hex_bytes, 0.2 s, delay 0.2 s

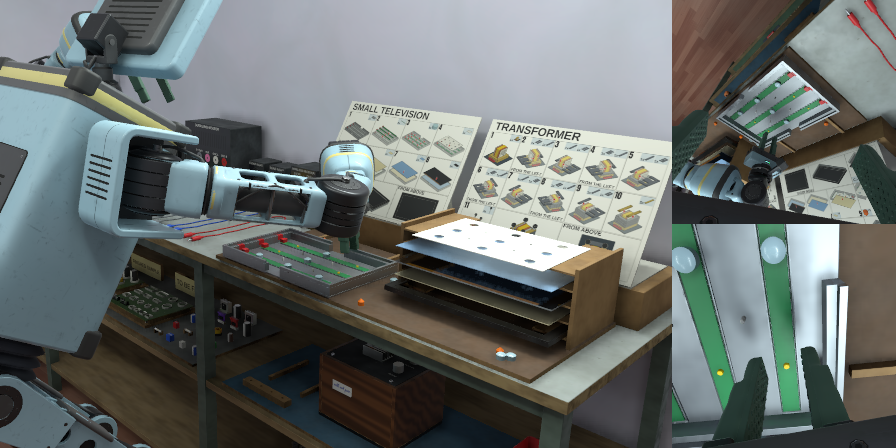R 44 493 1539, 8 99 -6, 60 0 80, 27. L -415 179 1669, 44 88 -19, 24 9 97, 110. Base. Camera 1353, 1 28 96, 100 -3 0

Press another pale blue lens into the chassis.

60C7AA82D80B74A7FDC18800800800800800800000800800800
